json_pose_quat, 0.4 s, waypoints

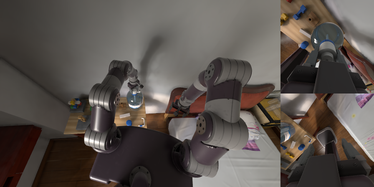R 356 -190 1087, -1 0 -100, -32 -95 0, 94. L 524 184 1023, 0 0 -100, 78 -62 0, 55. Base. Camera 11 15 1794, 53 12 -84, 21 -98 0
{"right": {"position": [0.356, -0.190, 1.087], "rotation": [0.002, 0.986, -0.164, -0.002], "gripper": 0.094}, "left": {"position": [0.524, 0.184, 1.023], "rotation": [0.001, 0.900, 0.435, 0.001], "gripper": 0.055}, "base": [0.000, 0.000, 0.000]}

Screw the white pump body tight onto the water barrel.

{"left": {"position": [0.524, 0.184, 1.021], "rotation": [-0.003, 1.000, 0.000, 0.000], "gripper": 0.045}}
